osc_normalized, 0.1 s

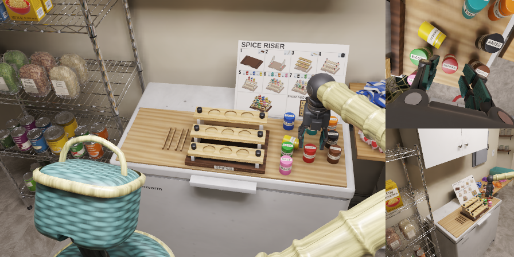R 692 -499 104, 0 0 -100, -12 -99 0, 55. Camera -277 -271 1077, 72 14 -68, 11 -99 -8

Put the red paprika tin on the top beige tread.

[0.002, 0.001, -0.042, 0.000, 0.000, 0.000, 0.01]
